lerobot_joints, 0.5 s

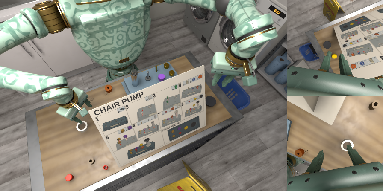R joints 118 62 -118 123 120 -87 41, 405 -267 112, 0 7 -100, 67 -74 -5, 67. L joints 105 33 -77 73 142 -136 58, 571 233 255, 0 -1 -100, -55 -84 1, 24. Torso joints 319. Base. Camera 754 -124 729, -45 17 -87, 40 92 -3
{"right_j1.pos": 118.4, "right_j2.pos": 62.0, "right_j3.pos": -118.2, "right_j4.pos": 122.9, "right_j5.pos": 120.3, "right_j6.pos": -86.7, "right_j7.pos": 41.1, "right_grip.pos": 61, "left_j1.pos": 104.6, "left_j2.pos": 33.4, "left_j3.pos": -77.4, "left_j4.pos": 72.8, "left_j5.pos": 142.4, "left_j6.pos": -136.4, "left_j7.pos": 58.3, "left_grip.pos": 21, "t1.pos": 319.3, "forward.pos": 0.0, "left.pos": 0.0, "turn_left.pos": 0.0}

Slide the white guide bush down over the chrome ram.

{"right_j1.pos": 113.2, "right_j2.pos": 63.1, "right_j3.pos": -122.7, "right_j4.pos": 117.3, "right_j5.pos": 111.2, "right_j6.pos": -82.6, "right_j7.pos": 46.0, "right_grip.pos": 61, "left_j1.pos": 104.6, "left_j2.pos": 33.4, "left_j3.pos": -77.4, "left_j4.pos": 72.9, "left_j5.pos": 142.5, "left_j6.pos": -136.4, "left_j7.pos": 58.4, "left_grip.pos": 21, "t1.pos": 319.4, "forward.pos": 0.0, "left.pos": -0.1, "turn_left.pos": 0.0}
